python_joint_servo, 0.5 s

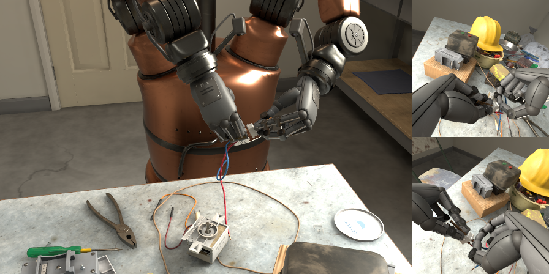R joints -2 31 9 106 -12 19 29, 516 -36 168, -21 49 -84, 97 -2 -25, 0, tips 15 33 91, 16 44 92, 5 37 56, -8 35 50. L joints -27 37 -30 115 106 40 -59, 517 -5 178, -6 -88 -47, -97 -7 25, 0, tips 13 -34 104, 20 -43 106, 5 -43 105, -8 -36 48. Torso joints 13. Camera 1094 -199 519, -85 15 -51, 18 98 0
right.servo_j([-0.033, 0.538, 0.151, 1.848, -0.204, 0.330, 0.502])
right.gripper.move(0.000)
right.move_thumb(0.015, 0.033, 0.091)
right.move_index(0.016, 0.044, 0.092)
right.move_middle(0.005, 0.037, 0.056)
right.move_ring(-0.008, 0.035, 0.050)
left.servo_j([-0.468, 0.648, -0.519, 2.010, 1.852, 0.697, -1.037])
left.gripper.move(0.000)
left.move_thumb(0.013, -0.034, 0.104)
left.move_index(0.020, -0.043, 0.106)
left.move_middle(0.005, -0.043, 0.105)
left.move_ring(-0.008, -0.036, 0.048)
torso.move(0.013)

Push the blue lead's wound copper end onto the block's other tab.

right.move_thumb(0.015, 0.036, 0.089)
right.move_index(0.016, 0.040, 0.090)
left.servo_j([-0.469, 0.652, -0.517, 2.004, 1.853, 0.694, -1.034])
left.move_thumb(0.014, -0.042, 0.102)
left.move_index(0.020, -0.041, 0.104)
left.move_middle(0.005, -0.039, 0.103)
